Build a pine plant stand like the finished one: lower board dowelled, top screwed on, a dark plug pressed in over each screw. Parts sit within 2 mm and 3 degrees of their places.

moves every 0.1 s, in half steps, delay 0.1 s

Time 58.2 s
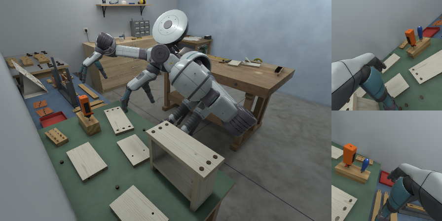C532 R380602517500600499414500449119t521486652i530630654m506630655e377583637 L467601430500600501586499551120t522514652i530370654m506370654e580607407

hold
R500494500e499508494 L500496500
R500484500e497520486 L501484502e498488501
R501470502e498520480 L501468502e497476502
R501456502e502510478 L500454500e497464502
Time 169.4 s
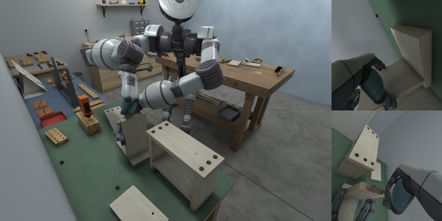C532 R456595396466594491529501404000t524546633i527569635m509555585e390564507 L464629405559504419581499559107t521501654i529374655m505375655e552570448

R499508498
R499506498
R500506500
hold
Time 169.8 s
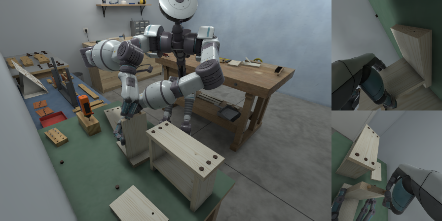C532 R456595396466594491529501404000t524546633i527569635m509555585e390564507 L464629405559504419581499559107t521501654i529374655m505375655e552570448

Rt501502500
Rt502503499m500500499
Ri501497498m500500498
Rm500500497
Rt501503499
Rm500500498
hold
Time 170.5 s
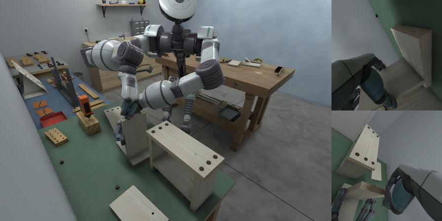C532 R456595396466594491529501404000t525546633i528569635m509555581e390564507 L464629405559504419581499559107t521501654i529374655m505375655e552570448

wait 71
Rt501502499i500497499
Rt500501500i500499500
Rt500499500i500501500
hold
Rt500499500i500501500
Rt500499500i500501500
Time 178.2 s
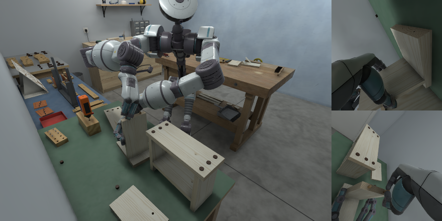C532 R456596396466594491529501404000t524544633i528570635m509555581e390564507 L464629405559504419581499559107t521501654i529374655m505375655e552570448

Rt500496500i500504500
Rt500493500i499506500m500499503
Rt500496500m500500507
Ri499503500m500500508
Rm500500507
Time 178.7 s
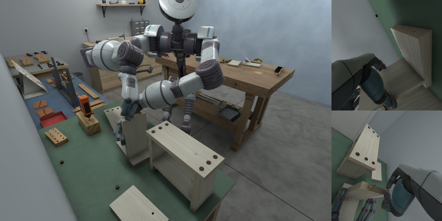C532 R456596396466594491529501404005t524539633i527576635m509554586e390564507 L464629405559504419581499559107t521501654i529374655m505375655e552570448

R499498498m500500505
R499496498 Lt502457498i501524504m500519500
R501488497501500497500
R501480497502500495500
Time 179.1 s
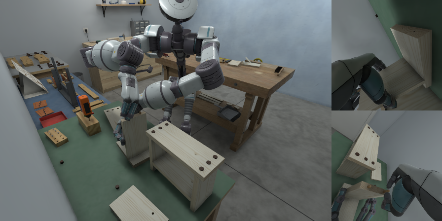C532 R456595396466594491529501404006t524539633i526577635m509554592e390564507 L464629405559504419581499559106t521501654i529374655m505375655e552570448

R500478496503500489500
R501484493504500479500
R500492488506500469500
R499498487508500466500
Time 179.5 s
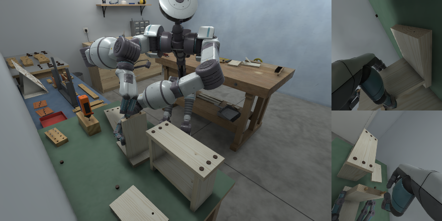C532 R457591395476597493529500404006t524539633i526577635m509554592e389565508 L464629405559504419581499559106t521501654i529374655m505375655e552570448

R499504489509500467500e493520508
R501508490507500471500e493518508
R501514493504500482500
R500520496501500490500
